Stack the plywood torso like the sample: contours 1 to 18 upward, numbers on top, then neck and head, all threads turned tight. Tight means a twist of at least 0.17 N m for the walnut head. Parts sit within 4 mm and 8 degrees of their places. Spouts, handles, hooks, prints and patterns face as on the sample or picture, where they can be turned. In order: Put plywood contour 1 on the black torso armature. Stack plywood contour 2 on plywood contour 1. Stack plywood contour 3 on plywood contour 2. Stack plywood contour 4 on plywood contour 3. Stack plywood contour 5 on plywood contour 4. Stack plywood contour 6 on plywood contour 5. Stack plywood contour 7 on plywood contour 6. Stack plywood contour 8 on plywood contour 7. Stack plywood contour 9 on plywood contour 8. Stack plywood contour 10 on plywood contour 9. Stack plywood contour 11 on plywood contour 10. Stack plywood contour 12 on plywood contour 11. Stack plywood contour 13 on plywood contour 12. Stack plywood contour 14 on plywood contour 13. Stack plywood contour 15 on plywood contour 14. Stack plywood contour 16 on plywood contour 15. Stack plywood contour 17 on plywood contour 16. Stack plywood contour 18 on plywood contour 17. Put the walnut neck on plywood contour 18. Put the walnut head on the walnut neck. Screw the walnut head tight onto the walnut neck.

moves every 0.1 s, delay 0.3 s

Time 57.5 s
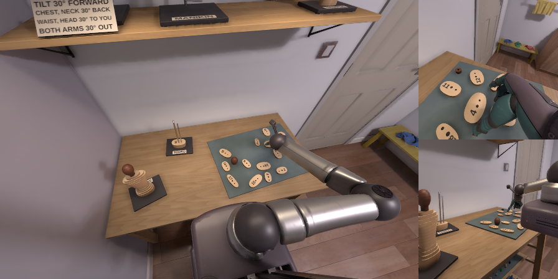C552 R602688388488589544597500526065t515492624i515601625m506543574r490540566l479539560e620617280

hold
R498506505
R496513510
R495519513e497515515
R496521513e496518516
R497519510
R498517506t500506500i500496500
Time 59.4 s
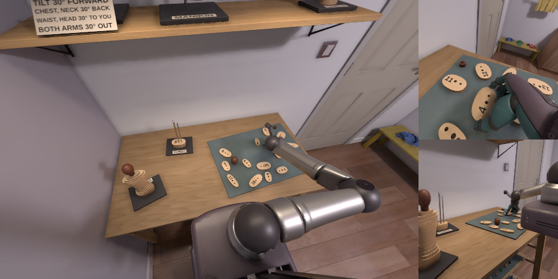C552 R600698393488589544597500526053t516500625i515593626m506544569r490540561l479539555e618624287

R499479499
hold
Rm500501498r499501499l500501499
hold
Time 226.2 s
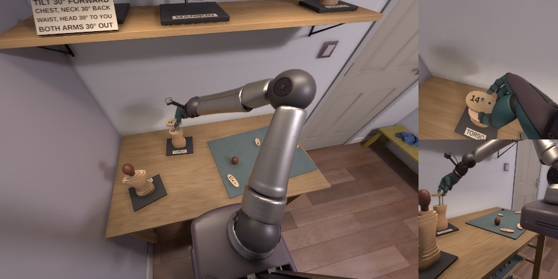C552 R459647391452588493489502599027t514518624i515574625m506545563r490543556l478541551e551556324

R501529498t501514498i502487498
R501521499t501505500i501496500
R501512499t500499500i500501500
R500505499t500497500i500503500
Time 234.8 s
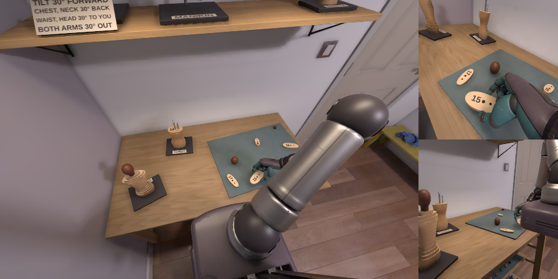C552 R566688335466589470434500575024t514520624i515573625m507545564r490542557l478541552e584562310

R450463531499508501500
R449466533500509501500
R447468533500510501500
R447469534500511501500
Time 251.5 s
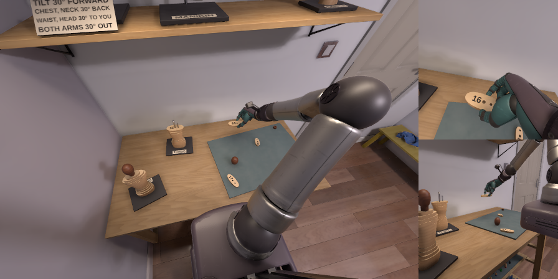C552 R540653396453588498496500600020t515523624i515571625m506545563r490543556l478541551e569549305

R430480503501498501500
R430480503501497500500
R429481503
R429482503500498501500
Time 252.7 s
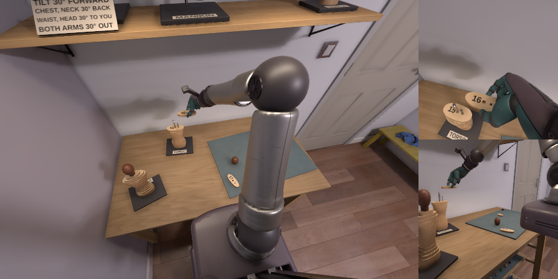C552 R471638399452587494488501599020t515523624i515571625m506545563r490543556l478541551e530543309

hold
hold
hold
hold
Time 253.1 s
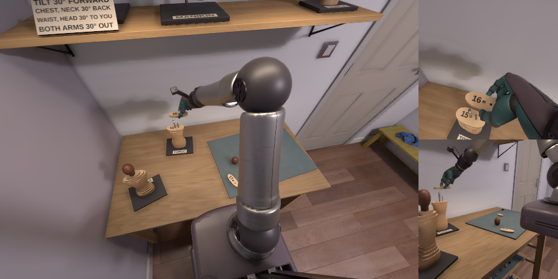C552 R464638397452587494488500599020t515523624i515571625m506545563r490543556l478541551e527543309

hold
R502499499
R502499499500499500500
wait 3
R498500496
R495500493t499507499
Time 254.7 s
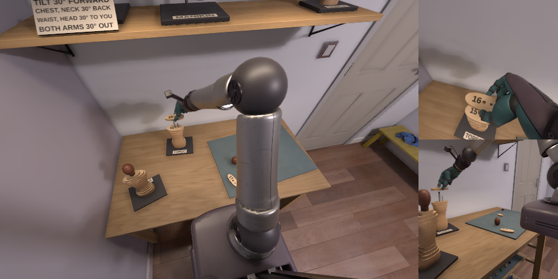C552 R459639392452587494489500599020t513523624i515571625m506545563r490543556l478541551e524542307

R501508500497500500500
R501508501496500500500
R501508501
R501509500
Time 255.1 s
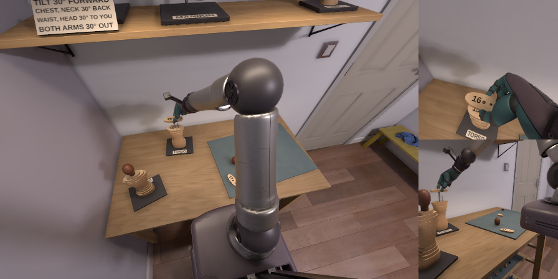C552 R458642392452587492488503599020t514523624i515571625m506545563r490543556l478541551e523543308

R501510499502500500500
R501511498505500500500
R501512497
R501513497504500501500
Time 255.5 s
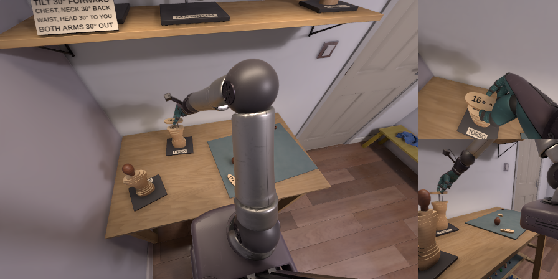C552 R458645392452587490488505599020t515523625i515570625m506545563r490543556l478541551e523545310

R501519498
R501522499t500506499i501495499
R501519499t500502500i500498500
R501513499t500499500i500501500
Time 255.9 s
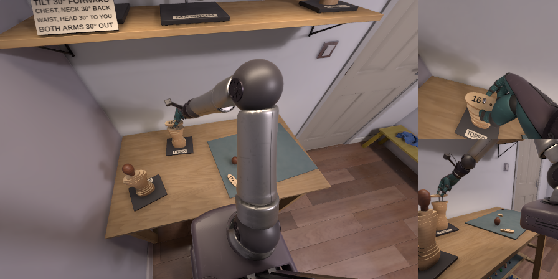C552 R458649392452587494488501599020t515523625i515570625m506545563r490543556l478541551e526546313

Rt500497500i500503500
Rt500495500i500505500
Rt500486500i500514500m500499505r500498503l500499502
Rt500488500i500511500m500498507r500499503l501498506
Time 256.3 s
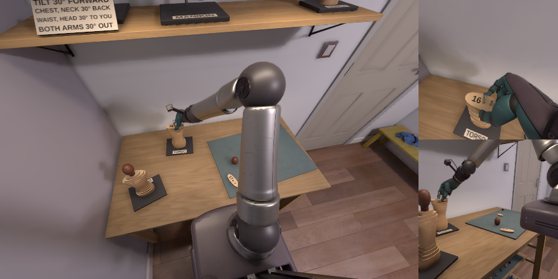C552 R458655392452587494488500599022t514522625i515572626m506545563r490543556l478541551e530550319

Rt500492500m500499507r500498506
Rm500500506r500499503l500499503
Rr500500502l500500502
Rr500500502l500500502
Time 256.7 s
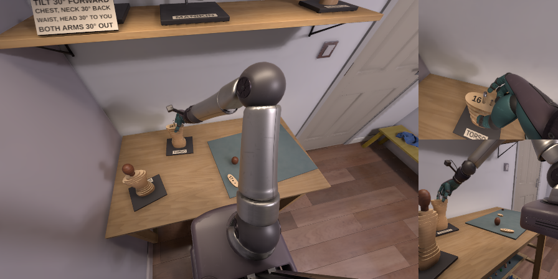C552 R458655392452587494488500599040t514509625i515584626m506543570r490542560l479539556e531550319

R503498499t500494500i500507500m500500501
R510495500t500484500i500516500r500500502
R520490500500499500500m500500501r500500502l500500501
R537484499500497500500t501490499
R552480497500495500500
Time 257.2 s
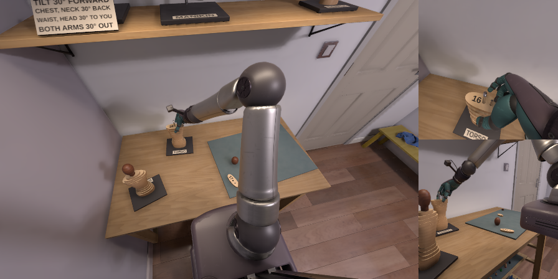C552 R458655392452587494488500599042t514507625i515586626m506544573r490541563l478539559e531550319

R563481492500494500500r500499501
R568486485500492499500l501500500e557494477
R568494477500491499500e559498475
R565502471500490499500e560503475
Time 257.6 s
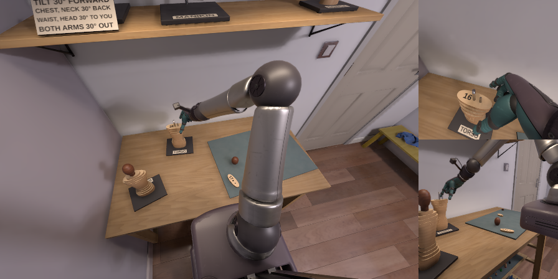C552 R467651392452587493486500599064t515493624i515601625m506543574r490541565l478539560e539548317

R561511465500490500500e561508476
R558517461500489500500
R554522457500489500500
R551525455501489500500
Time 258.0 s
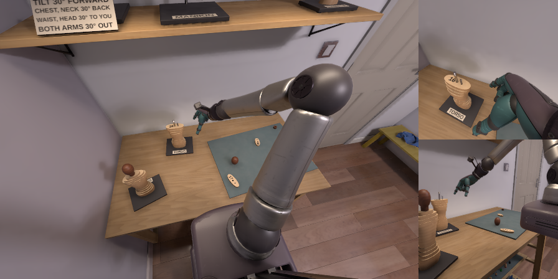C552 R491649384454588488476500597065t515492624i515601625m506544574r490540566l479539560e562547307

R549527454501489499500
R548528453500489499500
R547529453500489499500
R546530452500489500500
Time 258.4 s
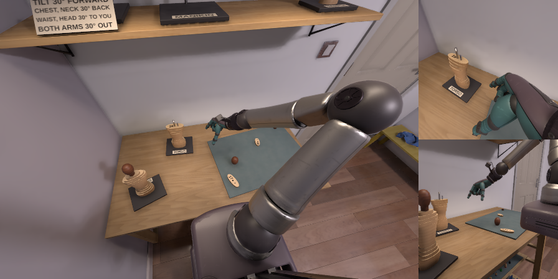C552 R506655373456588484466500594065t515492624i515601625m506544574r490540566l479539560e576551302

R545531452500489500500
R544533453500490499500
R541536454500491499500
R537539456500492499500
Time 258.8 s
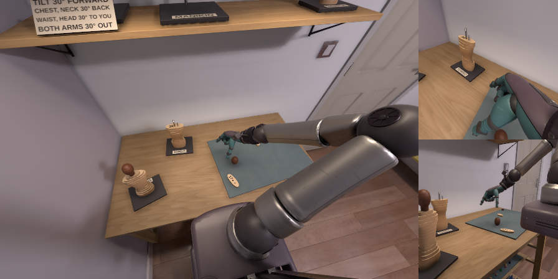C552 R523666356459589479454500589065t515492624i515601625m506544574r490540566l479539560e593559290

R528539463500494500500
R518535471500495500500
R509527482
R503518490
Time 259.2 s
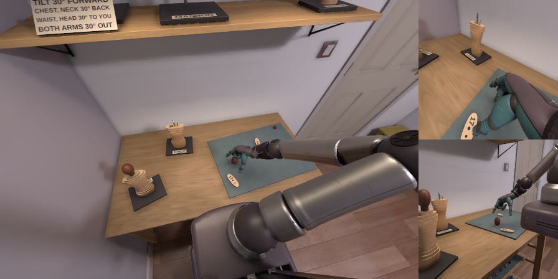C552 R535676344461589476446500584065t515492624i515601625m506544574r490540566l479539560e600565284

R501510495
R500505498500500499500
hold
hold
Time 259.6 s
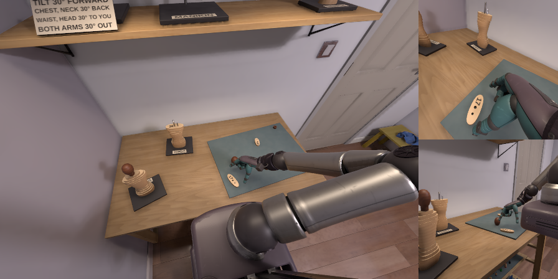C552 R540685336462589474443499582065t515492624i515601625m506544574r490540566l479539560e606573282

hold
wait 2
R498499500
hold
R498500500
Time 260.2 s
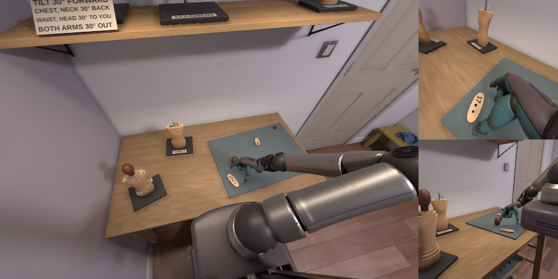C552 R540687336463589474443500582065t515492624i515601625m506544574r490540566l479539560e607573282

hold
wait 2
R495506496
R491513493
R488520491
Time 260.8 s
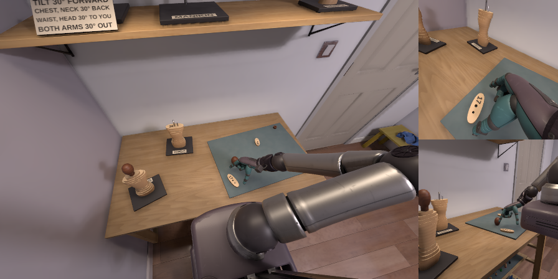C552 R539687336463589474443500582065t515492624i515601625m506544574r490540566l479539560e607573283

R488522491
R491521493
R494518495t500507500i501496500
R497514497t500512500i501490500
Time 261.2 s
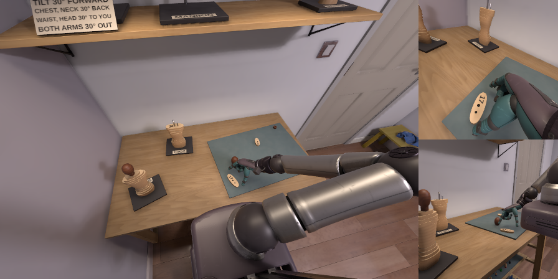C552 R537691334463589474443500582065t515492624i515601625m506544574r490540566l479539560e609579285

R498510499i500490500
R499506499t500504500i500497500m500500499
Rt500510502i500491502m500500497r500500498l500500498
Rt499517501i500484502r500500497
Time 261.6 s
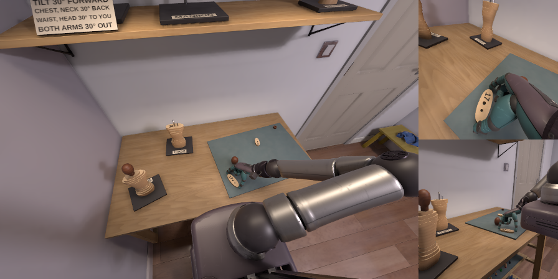C552 R535697333463589474443500582054t516500624i516594626m506544574r490540566l479539560e611584286

Rt499518501i500483501m500500497l501500497
Rt500518500i501483500m500500497r500500497
R499500500m500500497r500500497l501501497
R499496500i501483501m500500497
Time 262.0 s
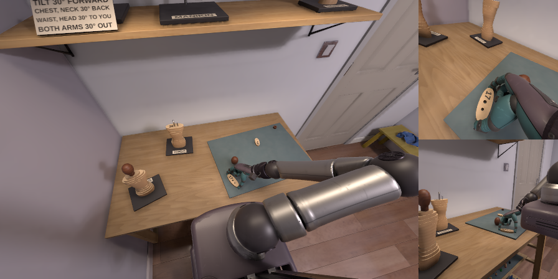C552 R535698333463589474443500582053t516501625i515593626m506544572r490540564l479539558e612585286

R499491500t499518500m500500497r500500497l500500498
R499482500m500500497l500500498
R500476499m500500497r500501497l500500498e489474494
R500480499e490478495
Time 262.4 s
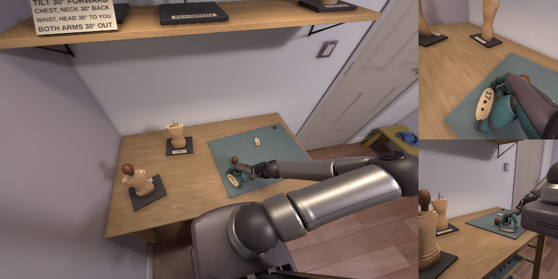C552 R535697333463589474443500582053t516501625i515594626m506544568r490540561l479540555e611584286

R500488499t501517501m500501498l500501498
hold
Rm500501498r499501499
hold
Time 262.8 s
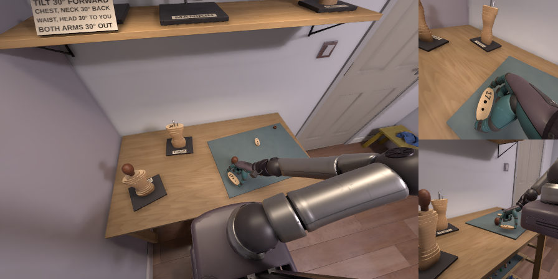C552 R535691333463589474443500582053t515501625i515594626m506544564r490541558l479540552e608577285

hold
R496491501r500501499l500501499
R491481504500498500500
R479468509500495500500
R466459514500490500500
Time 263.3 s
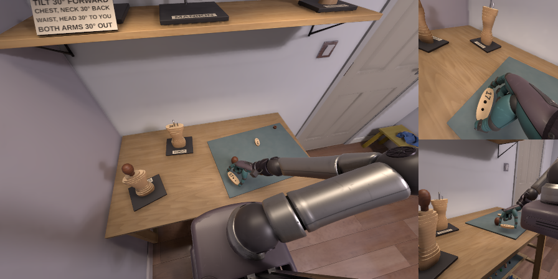C552 R535690333463589474443500582053t515501625i515593626m506545563r490542557l478541551e608577284

R454455519500486500500
R446456521500483500500
R442459523500481500500
R439461523500480501500t502517500r500501500
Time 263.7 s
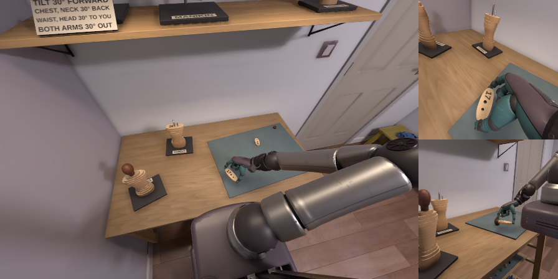C552 R530682335464589472439500579053t515501625i515593626m506545563r490542556l478542551e603570287

R438463524500479501500
R437464524500478501500
R437465525500477500500
R436466524500476500500
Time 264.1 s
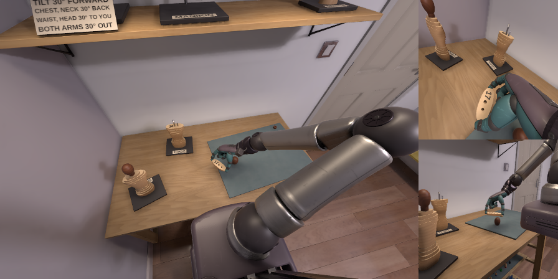C552 R513669342471589466424500565053t515501625i515593626m506545563r490543556l478542550e589560298

R436466524500476500500
R436466524500476500500
R436467524500477500500
R436468524500477500500
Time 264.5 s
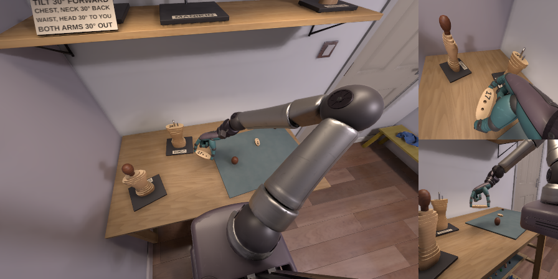C552 R494658350480589459410500544053t516501625i515593626m506545563r490543556l478542550e575557311

R436469524500478500500
R436471524500479500500
R435475525500481500500
R436479526500483500500
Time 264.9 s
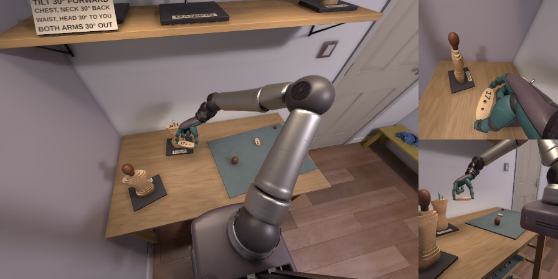C552 R474647358492589455402501519053t516501625i515593626m506545563r490543556l478542550e560560324

R444487527500487500500
R456494526500491500500
R472499521
R486501515
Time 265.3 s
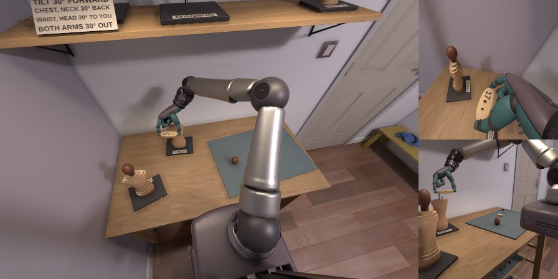C552 R451638367503589454400501495053t516501625i515593626m506545563r490543556l478542550e536571338

R495501508
hold
hold
hold
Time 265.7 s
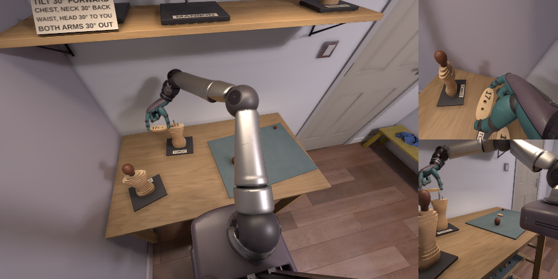C552 R442638374506589454401501489053t516501625i515593626m506545563r490543556l478542550e528577341

hold
hold
hold
R503498499
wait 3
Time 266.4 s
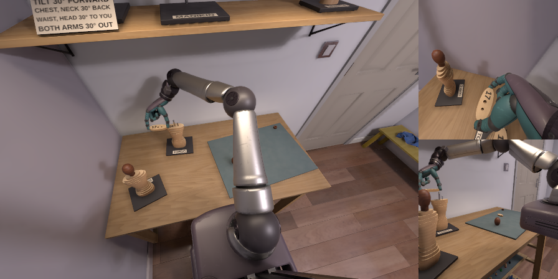C552 R441638375506589454401501489053t516501625i515593626m506545563r490543556l478542550e527579342

Rt500517500
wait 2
R506499505
R512499512
R520500521500499501500
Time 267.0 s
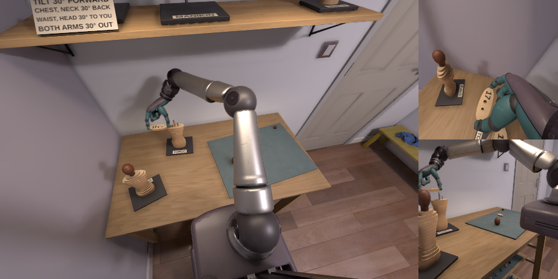C552 R442638375506589454401501489053t516501625i515593626m506545563r490543556l478542550e527578342

R525501528
R528502531
R527503532
R524503527
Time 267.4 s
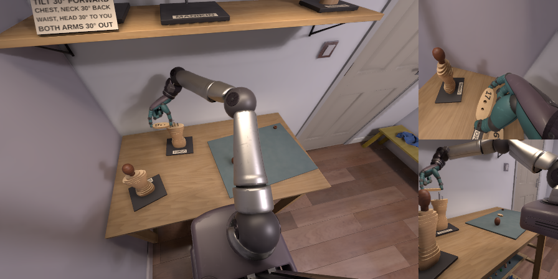C552 R446638380505589454401500489053t516501625i515593626m506545563r490543556l478542550e527581343

R520502522
R514503515500499499500
R509504509
R504506504501499498500
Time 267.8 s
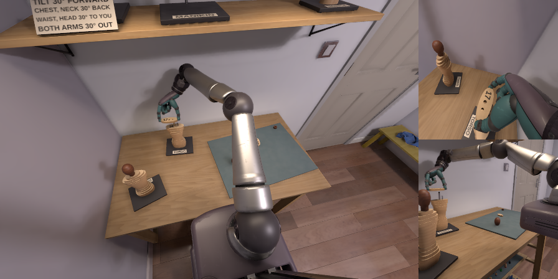C552 R453639389505589454401500488053t516501625i515593626m506545563r490543556l478542550e527586345

R502507501501500497500
R500508499501500496500
R499509499501500496500
R499509499
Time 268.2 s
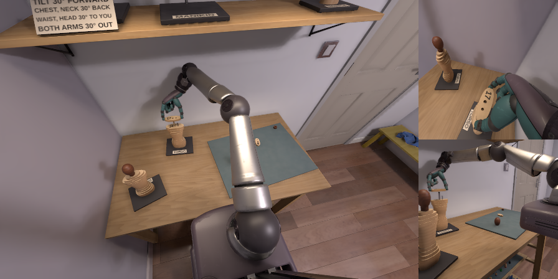C552 R456641392507589455401502488053t516501625i515593626m506545563r490543556l478542550e525590347

R500509499
R502510499500500502500
R503510499499500504500
R503512499499500505500
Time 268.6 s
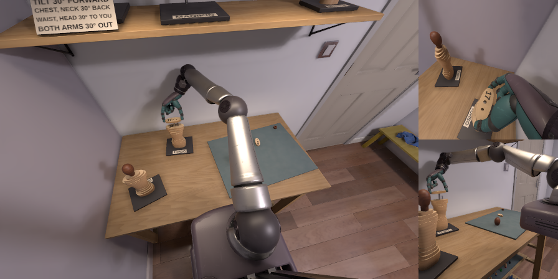C552 R456644392510589455401505488053t516500624i515593626m506545563r490543556l478542550e523591347

R503513499
R502514499
R501513499t500514501i501488501
R501510499t500505501i500496501
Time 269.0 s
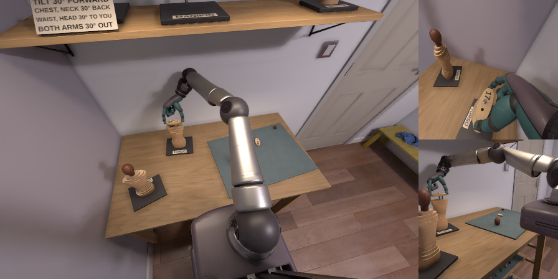C552 R456648392507589455401502488053t516500624i515593626m506545563r490543556l478542550e525592347

R501507499t500499500i500501500
Rt500497500i500503500
Rt500495500i500504500
Rt500487498i500511498m500499505r500498503l500498504
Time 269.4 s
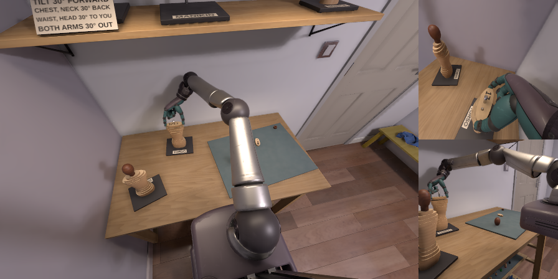C552 R456652392506589454401501488055t515500625i516594626m506545563r490543556l478542550e526594348

Rt500490498i500508498m500499506r500499503l500499503
Rm500500506r500498506l501498506
Rt500499500m500500506l501499503
Ri500501500m500500505l500500502
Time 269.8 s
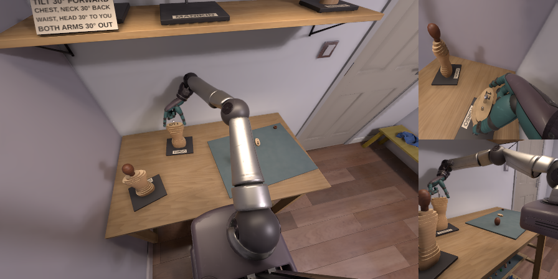C552 R456652392506589454401501488068t515490624i515602625m506544565r490542558l478541552e526594348

Rm500499504r500500502l500500502
R501498499r500500502
R500490498500501501500m500500501r500500502
R500480497500502501500r500500502l500500502
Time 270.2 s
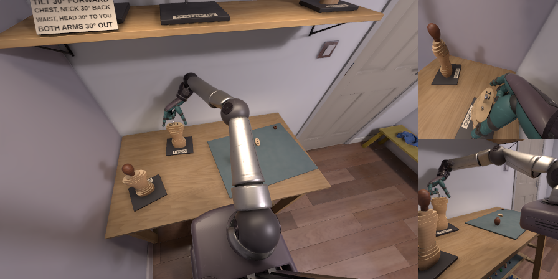C552 R456652392506589454401501488072t515487623i515605624m506544573r490541563l478540556e526594348

R507469496500505501500
R517462495500508500500l501500501
R535464494500512500500r500499501
R551471493500516500500t500505501i500495501
